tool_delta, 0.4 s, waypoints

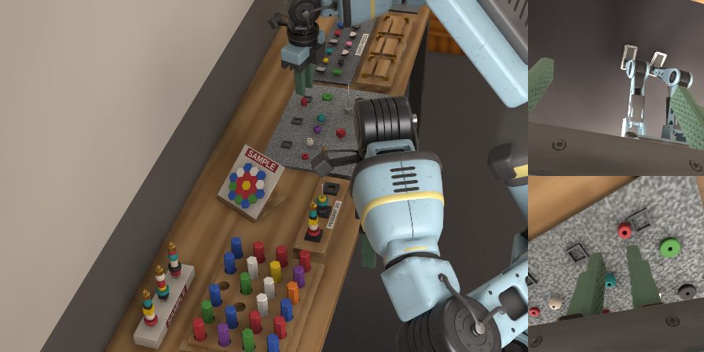R 32 1149 1612, 0 100 -1, 54 1 84, 22. L 124 947 944, 0 100 0, 30 0 95, 110. Base. Camera 2040, -3 66 75, 100 5 0

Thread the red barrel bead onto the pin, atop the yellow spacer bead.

R510512522500500500500 L500500500 B500500500
